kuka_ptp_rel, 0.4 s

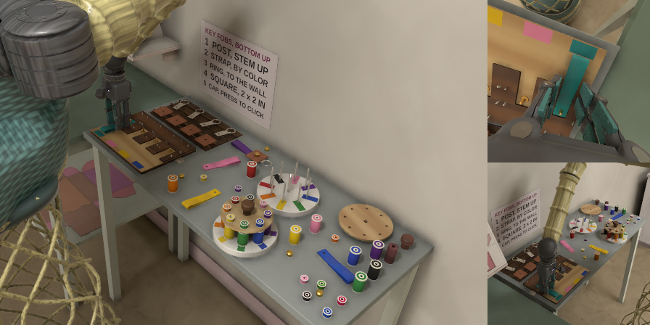R joints 97 -13 44 89 102 44 -79, 579 257 35, 0 -1 -100, 12 99 -1, 35. Torso joints 845. Base. Camera -363 -900 905, 68 46 -57, 60 -79 7

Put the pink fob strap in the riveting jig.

PTP_REL {A1 0.65, A2 0.30, A3 0.44, A4 0.62, A5 0.20, A6 0.29, A7 0.04}
GRIP(34.5)
